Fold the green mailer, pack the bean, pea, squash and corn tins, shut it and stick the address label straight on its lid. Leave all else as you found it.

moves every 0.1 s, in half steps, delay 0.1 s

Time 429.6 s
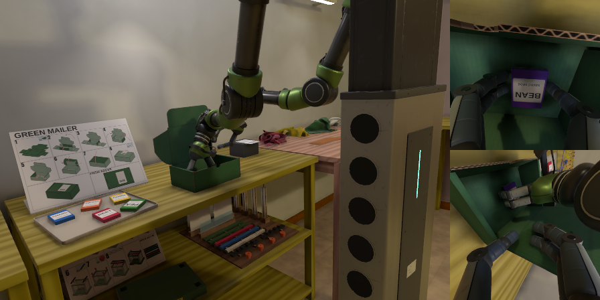C513 R486560557428557461450418473020t500481645i512520648m488514646e583512518 L471590529500600502428501431061t500543645i512465646m488465646e512513462

R431506512m500506501 Li500496501
R443506517 Lt500498501m500496501
R465502513i500499500m500505502 Li500496500m500496500
R496500500
R525498486 Lm500496500
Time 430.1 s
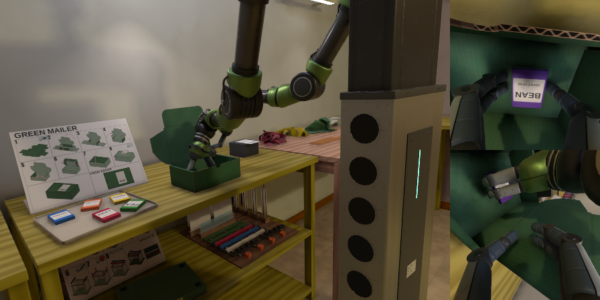C513 R476561558428557461450418473020t500481645i512518647m488518646e575507522 L471590530500600502428501431063t500543645i512464646m488464646e512513462

R551500468 L505504494i500497501
R568502452 L505476494t500499501i500496501m500496501
R577498441 L505436492503508494500t500500501i500495500m500495500
R579486435m500499500 L505390492503520494500t500501500
R581482457 L503364484503532494500
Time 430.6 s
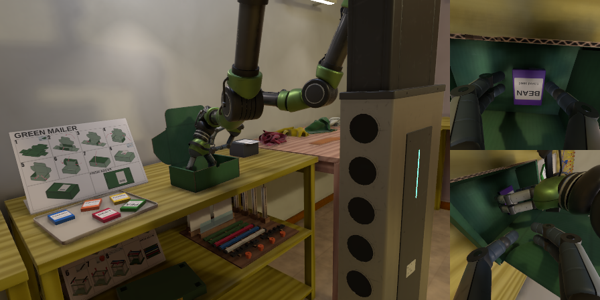C513 R488560550428557461449418473022t500481645i512518647m488521648e588515513 L472583529503600503425504434068t500543646i512458647m488458647e513515458

R584486501m500498499 L494360472502540496500t500501500i500499500
R588490545500498498500m500498499 L470378456502544496500t500497500i500502500m500502500
R588492571501498494500 L438408437502544498500t500493500i500505500m500505500
R587492581505500492500 L411442417500542498500t500497500i500502500m500502500
R585490581507500487500 L394468405500542500500t500501500
